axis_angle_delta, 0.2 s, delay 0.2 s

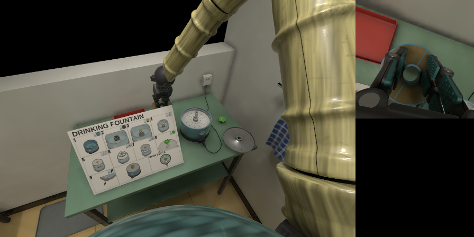R 797 -85 980, 44 7 -89, 17 -99 1, 37. Base. Head -13 46. Camera 128 -19 1536, 67 -16 -72, -23 -97 0

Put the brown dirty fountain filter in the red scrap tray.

position: 2.0 9.4 -3.6; rotation: 0.01 -0.04 1.00 7.7; gripper: 0.0
base: 0.0 0.0 0.0
